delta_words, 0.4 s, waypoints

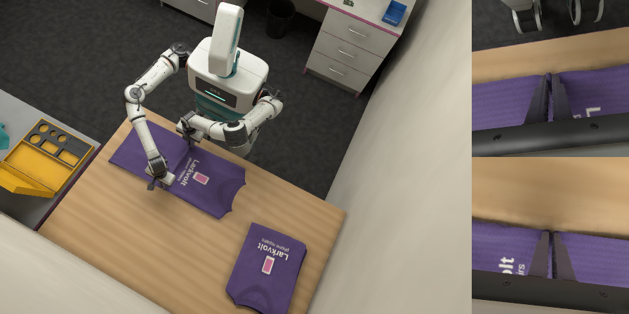R -216 1639 576, 0 100 0, -88 0 47, 7. L -98 1639 797, -1 100 0, 88 0 -47, 7. Base. Camera 2456, 7 91 41, 100 -8 0

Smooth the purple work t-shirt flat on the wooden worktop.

R left 1 up 32 tipaway 0 L right 1 up 33 tipaway 0 close 1 B500500500
